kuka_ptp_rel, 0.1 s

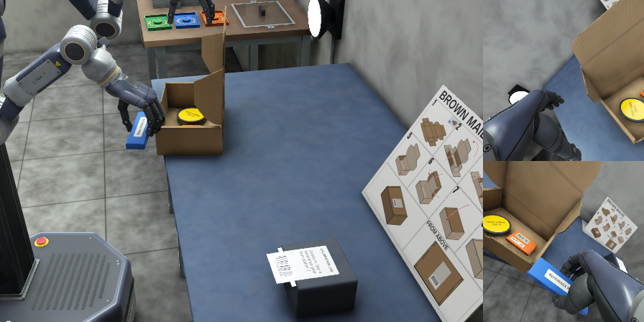R joints 49 -3 -47 129 -1 -89 -3, 393 -198 945, 0 0 -100, 100 0 0, 37, tips 14 19 124, 21 70 125, 4 70 125, -13 69 122, -27 66 109. L joints 34 39 -37 116 20 -108 18, 480 210 1052, 0 0 -100, -100 0 0, 94, tips 15 8 124, 21 -101 125, 4 -102 125, -12 -101 122, -28 -101 104. Torso joints 636. Base. Camera 618 -1388 1638, 0 83 -55, 100 0 0

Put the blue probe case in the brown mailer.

R: PTP_REL {A1 -3.39, A2 2.86, A3 -2.91, A4 -1.41, A5 -1.93, A6 -0.93, A7 6.34}
R: GRIP(21.7)
L: GRIP(94.5)
